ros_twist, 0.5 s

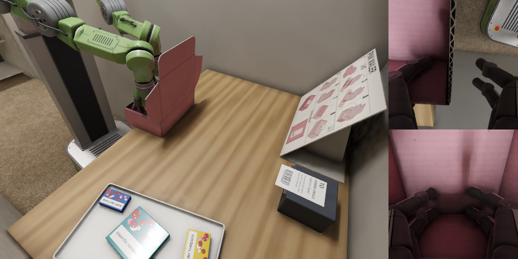R 605 -19 816, 0 0 -100, 98 22 0, 47, tips 19 -33 146, 18 29 145, -18 29 145, -18 -34 145. L 477 165 827, -4 19 -98, -97 -23 0, 69, tips 18 43 146, 18 -42 146, -18 -41 146, -18 42 146. Base. Camera 1096 -363 1318, -46 57 -68, 76 64 3

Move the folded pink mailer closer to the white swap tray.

right_twist: {linear: {x: 0.001, y: 0.004, z: 0.077}, angular: {x: 0.00, y: 0.00, z: 0.00}}
right_gripper: {position: 0.064}
right_thumb: {thumb_x: 0.000, thumb_y: -0.006, thumb_z: 0.001}
right_index: {index_x: 0.000, index_y: 0.013, index_z: 0.002}
right_middle: {middle_x: 0.000, middle_y: 0.012, middle_z: 0.002}
right_ring: {ring_x: 0.000, ring_y: -0.008, ring_z: 0.002}
left_twist: {linear: {x: 0.018, y: -0.009, z: 0.017}, angular: {x: -0.31, y: -0.14, z: -0.01}}
left_gripper: {position: 0.073}
left_thumb: {thumb_x: 0.000, thumb_y: 0.000, thumb_z: 0.000}
left_index: {index_x: 0.000, index_y: 0.002, index_z: 0.000}
left_middle: {middle_x: 0.000, middle_y: 0.001, middle_z: 0.002}
left_ring: {ring_x: 0.000, ring_y: 0.000, ring_z: 0.000}
cmd_vel: {linear: {x: 0.000, y: 0.000}, angular: {z: 0.000}}
